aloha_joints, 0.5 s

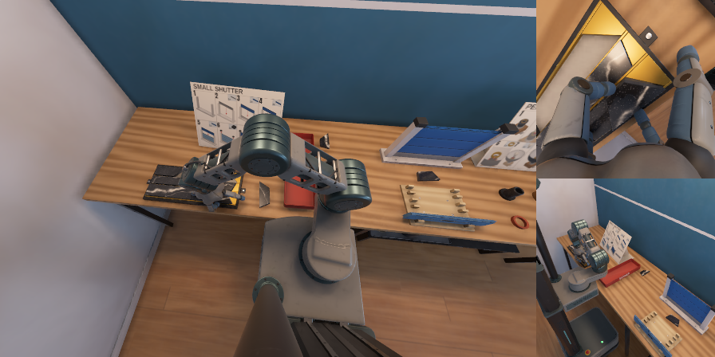R joints 7 -99 46 92 13 42 -96, 267 414 802, 16 0 -99, -99 1 -16, 51, tips 0 -35 158, 108 0 151, 0 35 158, -107 0 151. Torso joints 581. Base. Head 6 63. Camera 3 169 1532, 45 4 -89, 10 -100 0
[0.115, -1.726, 0.808, 1.599, 0.221, 0.727, -1.671, 0.32, 0.000, -0.035, 0.158, 0.108, 0.000, 0.151, 0.000, 0.035, 0.158, -0.107, 0.000, 0.151, 0.581, 0.000, 0.000, 0.000, 0.097, 1.100]

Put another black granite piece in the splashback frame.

[0.118, -1.730, 0.809, 1.606, 0.213, 0.724, -1.666, 0.34, 0.000, -0.038, 0.158, 0.107, 0.000, 0.151, 0.000, 0.038, 0.158, -0.107, 0.000, 0.151, 0.580, 0.000, 0.000, 0.000, 0.095, 1.099]
